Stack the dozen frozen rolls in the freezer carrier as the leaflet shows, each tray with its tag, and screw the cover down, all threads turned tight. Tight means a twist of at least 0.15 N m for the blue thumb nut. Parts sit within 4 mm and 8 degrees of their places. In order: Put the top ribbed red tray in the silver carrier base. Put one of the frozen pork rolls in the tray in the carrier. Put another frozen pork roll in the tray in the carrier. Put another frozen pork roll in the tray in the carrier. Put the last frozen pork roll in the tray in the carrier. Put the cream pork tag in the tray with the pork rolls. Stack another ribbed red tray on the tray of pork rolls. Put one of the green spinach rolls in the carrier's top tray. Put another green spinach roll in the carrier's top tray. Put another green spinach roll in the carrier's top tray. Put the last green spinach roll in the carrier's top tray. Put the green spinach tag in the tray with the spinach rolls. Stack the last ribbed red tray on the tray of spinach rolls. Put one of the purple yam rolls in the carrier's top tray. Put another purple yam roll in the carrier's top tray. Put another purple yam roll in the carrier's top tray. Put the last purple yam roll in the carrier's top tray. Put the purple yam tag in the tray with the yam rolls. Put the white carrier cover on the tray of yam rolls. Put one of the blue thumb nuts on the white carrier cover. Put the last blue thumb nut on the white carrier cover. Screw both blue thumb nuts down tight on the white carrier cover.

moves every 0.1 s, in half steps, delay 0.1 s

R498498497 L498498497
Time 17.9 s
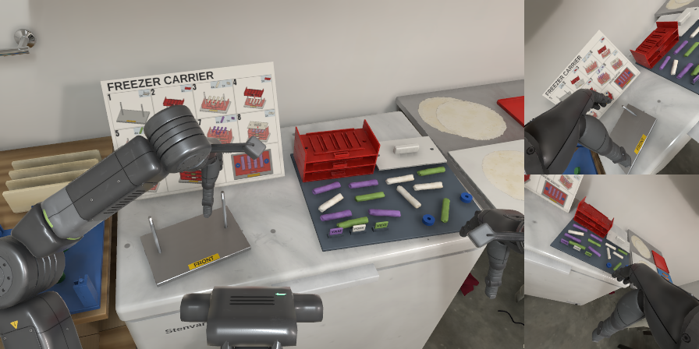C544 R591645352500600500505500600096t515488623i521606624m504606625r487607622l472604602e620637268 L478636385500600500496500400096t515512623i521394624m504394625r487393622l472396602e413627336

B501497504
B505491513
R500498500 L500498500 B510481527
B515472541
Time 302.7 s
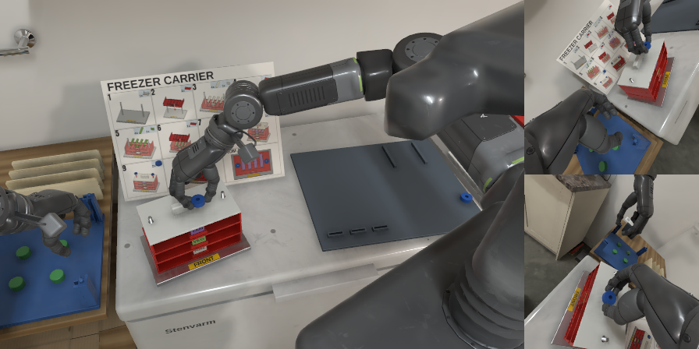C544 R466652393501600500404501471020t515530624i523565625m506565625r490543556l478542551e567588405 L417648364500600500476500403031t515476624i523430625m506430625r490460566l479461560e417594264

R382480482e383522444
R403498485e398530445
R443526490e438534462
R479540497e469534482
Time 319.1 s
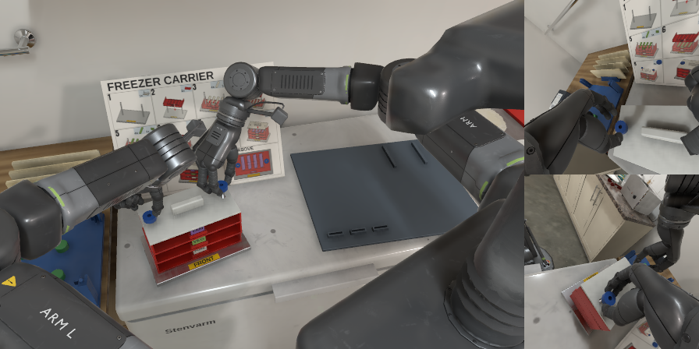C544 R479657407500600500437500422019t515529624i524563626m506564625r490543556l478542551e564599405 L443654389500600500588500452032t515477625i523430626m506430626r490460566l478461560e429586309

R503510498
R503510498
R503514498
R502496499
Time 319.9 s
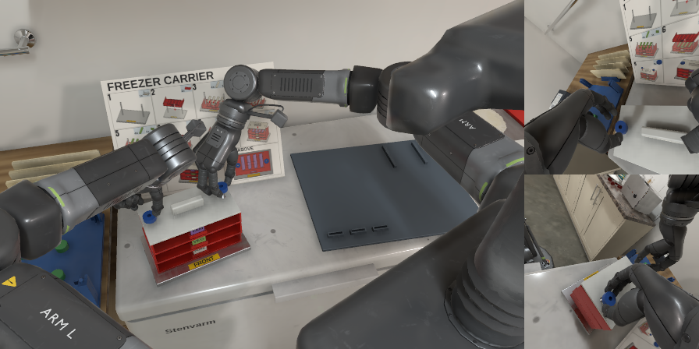C544 R479658408500600500437500422019t514529624i524562626m505564625r490543556l478542551e564600405 L443654389500600500588500452032t515477625i523430626m506430626r490460566l478461560e429586309

hold
R503498498
R503500498
R502502499
R502502499
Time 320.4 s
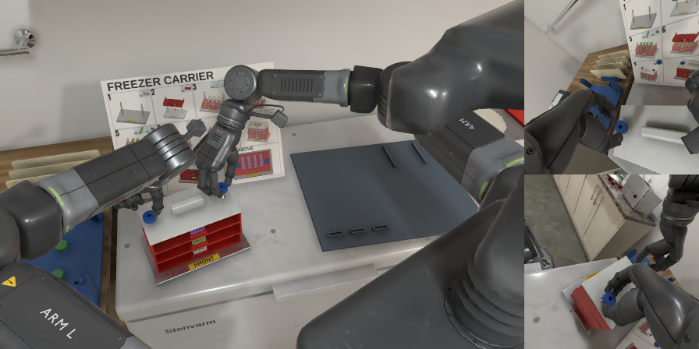C544 R479658407500600500437500422019t514529624i524562626m505564625r490543556l478542551e564600405 L443654389500600500588500452032t515477625i523430626m506430626r490460566l478461560e429586309

R502504499
R503502498
hold
R502498499
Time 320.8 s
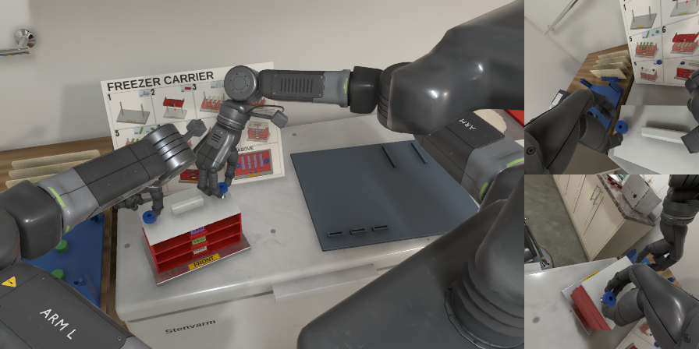C544 R479659407500600500437500422019t514529624i524562626m505564625r490543556l478542551e564600405 L443654389500600500588500452032t515477624i523430626m506430626r490460566l478461560e429586309

R501498502
R503494501
R502492499
R501494497
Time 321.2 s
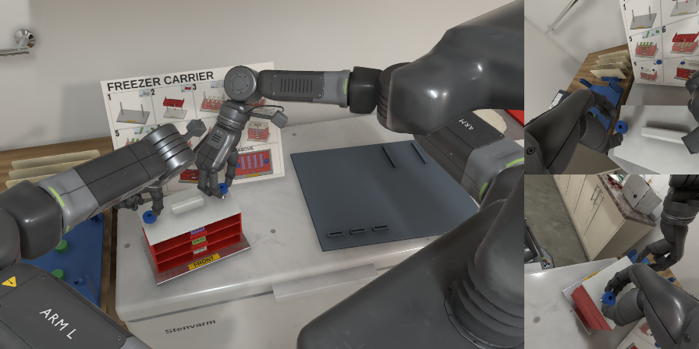C544 R479659407500600500437500422020t515529624i524563626m505564625r490543556l478542551e564601405 L443654389500600500588500452032t515477624i523430626m506430626r490460566l478461560e429586309

R501498497
R501502497
R501502497
R501502497
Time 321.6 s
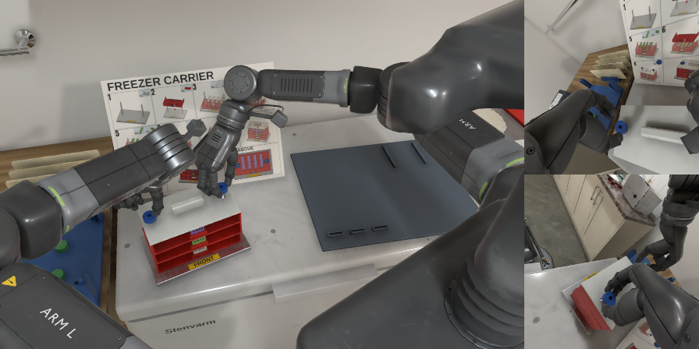C544 R479658407500600500437500422020t515529624i524563626m505564625r490543556l478542551e564600405 L443654389500600500588500452032t515477625i523430626m506430626r490460566l478461560e429586309

R503502498
hold
R502502499
R499502498
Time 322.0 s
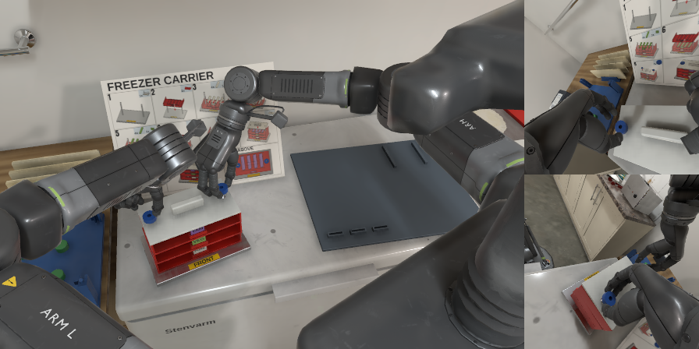C544 R479659407500600500437500422020t515529624i524563626m505564625r490543556l478542551e564601405 L443654389500600500588500452032t515477625i523430626m506430626r490460566l478461560e429586309

hold
R501502497
hold
R502502499
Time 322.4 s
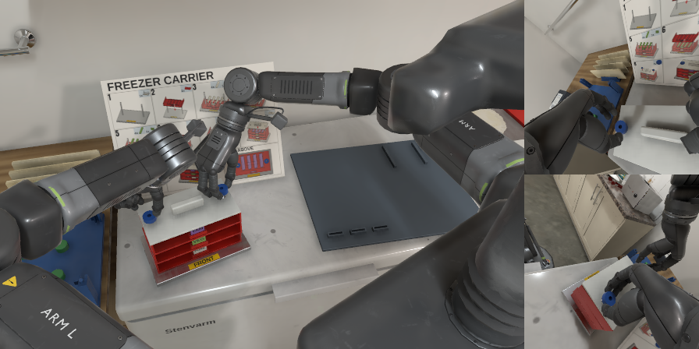C544 R479659407500600500437500422020t515529624i524563626m505564625r490543556l478542551e564601405 L443654389500600500588500452032t515477624i523430626m506430626r490460566l478461560e429586309

hold
R502502499
hold
R501502497
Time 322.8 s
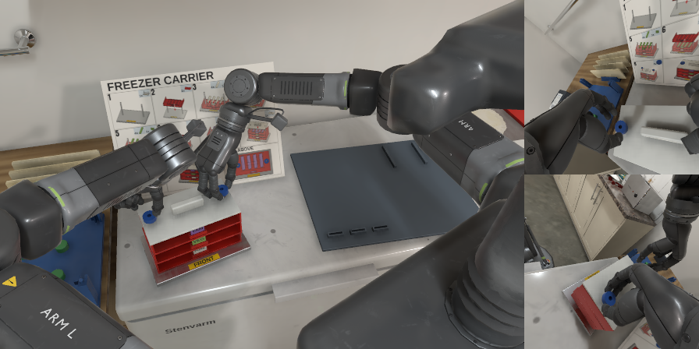C544 R479660407500600500437500422020t515529624i524563626m505564625r490543556l478542551e564601405 L443654389500600500588500452032t515477624i523430626m506430626r490460566l478461560e429586309

R502502499
hold
R502502499
hold
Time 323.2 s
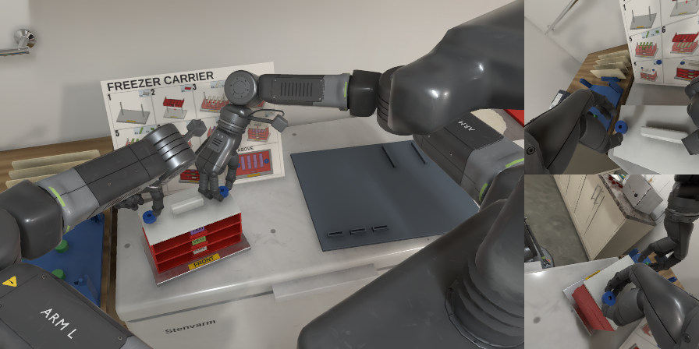C544 R479661407500600500437500422019t516529624i524563626m505563625r490543556l478542551e564602405 L443654389500600500588500452032t515477625i523430626m506430626r490460566l478461560e429586309

R502502499
R502504499
hold
R503504498t501514496
hold
hold
hold
R502498499500500500500
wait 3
Rt500515496
